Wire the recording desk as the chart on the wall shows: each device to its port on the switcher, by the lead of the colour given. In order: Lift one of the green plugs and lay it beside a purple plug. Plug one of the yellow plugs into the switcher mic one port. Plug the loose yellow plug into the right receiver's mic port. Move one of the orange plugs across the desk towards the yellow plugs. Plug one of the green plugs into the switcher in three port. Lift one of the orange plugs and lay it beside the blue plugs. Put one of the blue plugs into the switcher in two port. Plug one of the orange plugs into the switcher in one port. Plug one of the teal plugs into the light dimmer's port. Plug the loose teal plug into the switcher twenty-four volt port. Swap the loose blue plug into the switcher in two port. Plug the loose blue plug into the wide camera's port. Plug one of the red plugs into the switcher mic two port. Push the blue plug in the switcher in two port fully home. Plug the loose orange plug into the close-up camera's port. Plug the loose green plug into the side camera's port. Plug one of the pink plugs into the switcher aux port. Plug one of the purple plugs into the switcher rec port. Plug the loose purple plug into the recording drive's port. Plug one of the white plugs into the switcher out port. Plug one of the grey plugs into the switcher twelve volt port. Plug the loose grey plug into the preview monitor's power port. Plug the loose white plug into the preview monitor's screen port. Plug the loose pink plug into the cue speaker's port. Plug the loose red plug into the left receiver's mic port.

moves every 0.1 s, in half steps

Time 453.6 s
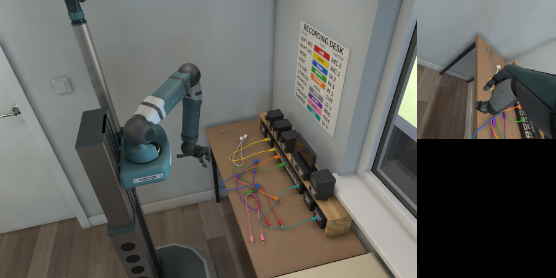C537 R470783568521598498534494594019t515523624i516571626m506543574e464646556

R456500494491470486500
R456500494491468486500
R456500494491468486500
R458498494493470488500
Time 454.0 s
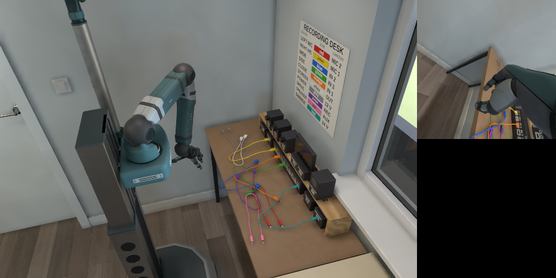C537 R461783566533594498508499600019t515523624i516571626m506543574e458647560

R466498494494476490500
R474500496496482493500
R486500499499490496500
hold
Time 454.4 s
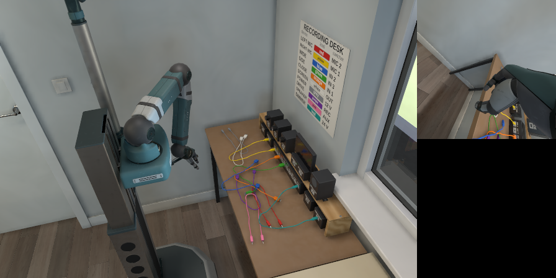C537 R457782566538593500497501600019t515523624i516571626m506543574e454648562

hold
hold
B503500500
B514500502
B529500504
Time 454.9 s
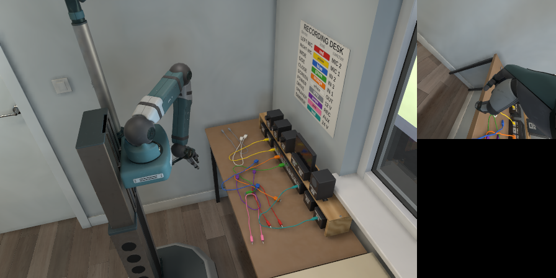C537 R458782566538593500497501600019t515523624i516571626m506543574e455648563

B543500506
B553500507
B559501509
B560501510
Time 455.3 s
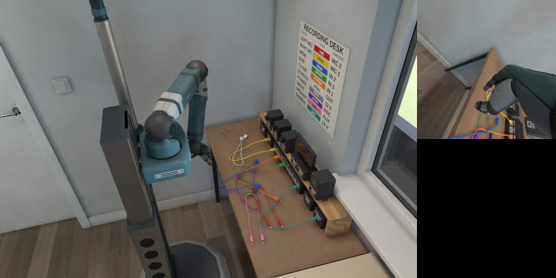C537 R475782571538593501495501600019t515523624i516571626m506543574e474648568

B556500507
B548500505
B535500506
B520500504
